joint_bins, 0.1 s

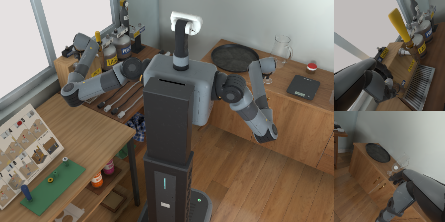R joints -1 37 -1 127 28 -83 22, 511 -324 212, 0 0 -100, 100 0 0, 96, tips 17 -13 122, 29 106 123, 6 107 125, -18 107 121. L joints -49 56 48 122 49 -71 42, 304 652 275, -3 2 -100, -67 -74 1, 24, tips 17 -26 124, 25 -66 124, 6 -66 125, -14 -43 56. Torso joints 723. Base. Camera -1064 -322 1395, 69 24 -68, 32 -95 -1

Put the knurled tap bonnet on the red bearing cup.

128 128 128 128 128 128 128 255 128 128 128 128 128 128 128 128 128 128 128 128 128 130 136 117 164 135 72 24 128 128 128 128 128 128 128 128 128 128 128 128 128 128 128 128
